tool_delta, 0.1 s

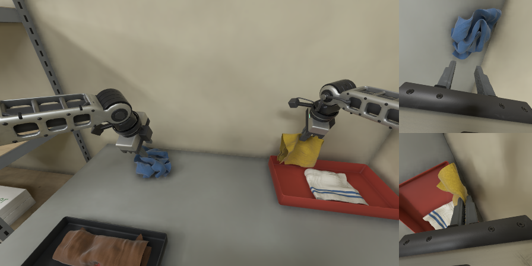R 382 339 525, 6 92 39, 34 -38 86, 4. L -175 332 450, 8 88 46, 14 -47 87, 39. Base. Head -6 32. Camera 513, 0 52 85, 100 0 0

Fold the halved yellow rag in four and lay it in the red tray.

R503508505499500502499 L500500500 B500500500
